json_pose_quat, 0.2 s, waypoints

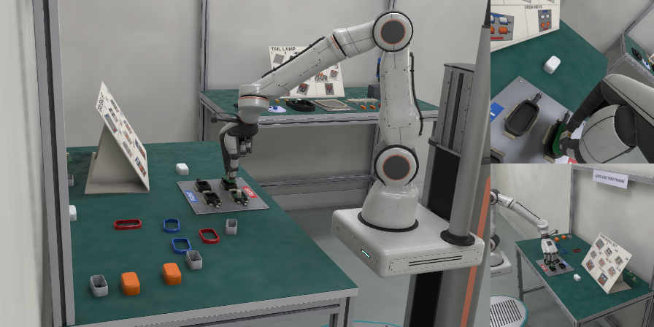R 435 -327 859, -1 1 -100, 0 -100 -1, 2, tips 21 48 176, 23 78 179, 9 64 89, -14 60 80, -31 59 72. Base. Camera 966 1349 1459, -31 -90 -31, -95 31 4
{"arm": {"position": [0.435, -0.327, 0.859], "rotation": [0.004, -1.000, 0.001, 0.003], "gripper": 0.002, "thumb": [0.021, 0.048, 0.176], "index": [0.023, 0.078, 0.179], "middle": [0.009, 0.064, 0.089], "ring": [-0.014, 0.060, 0.080], "little": [-0.031, 0.059, 0.072]}, "base": [0.000, 0.000, 0.000]}

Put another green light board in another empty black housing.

{"arm": {"position": [0.436, -0.331, 0.845], "rotation": [0.007, -1.000, 0.023, 0.008], "gripper": 0.000, "thumb": [0.022, 0.061, 0.173], "index": [0.025, 0.065, 0.174], "ring": [-0.014, 0.061, 0.079], "little": [-0.030, 0.059, 0.073]}}
